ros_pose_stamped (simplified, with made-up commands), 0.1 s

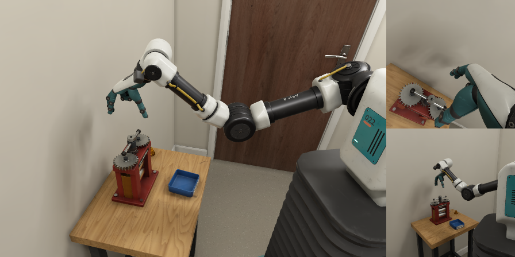R 655 -332 342, 0 0 -100, 93 -36 0, 96, tips 15 -12 123, 24 104 125, 6 106 125, -10 40 66, -22 39 59. Base. Camera 580 413 789, -15 -81 -57, -99 16 4
pose: {position: {x: 0.6555, y: -0.3317, z: 0.3416}, orientation: {x: -0.825, y: -0.565, z: 0.001, w: 0.001}}
gripper: {position: 0.0960}
thumb: {thumb_x: 0.0151, thumb_y: -0.0118, thumb_z: 0.1232}
index: {index_x: 0.0237, index_y: 0.1045, index_z: 0.1246}
middle: {middle_x: 0.0062, middle_y: 0.1058, middle_z: 0.1254}
ring: {ring_x: -0.0098, ring_y: 0.0400, ring_z: 0.0661}
little: {little_x: -0.0216, little_y: 0.0386, little_z: 0.0594}
base: {forward: 0.0000, left: 0.0000, turn_left: 0.000}

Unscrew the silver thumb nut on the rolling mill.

pose: {position: {x: 0.6552, y: -0.3306, z: 0.3292}, orientation: {x: -0.864, y: -0.504, z: 0.001, w: -0.001}}
gripper: {position: 0.0760}
thumb: {thumb_x: 0.0151, thumb_y: 0.0021, thumb_z: 0.1244}
index: {index_x: 0.0237, index_y: 0.0896, index_z: 0.1253}
middle: {middle_x: 0.0061, middle_y: 0.0928, middle_z: 0.1254}
ring: {ring_x: -0.0098, ring_y: 0.0400, ring_z: 0.0660}
little: {little_x: -0.0215, little_y: 0.0386, little_z: 0.0593}
base: {forward: 0.0000, left: -0.0001, turn_left: 0.000}
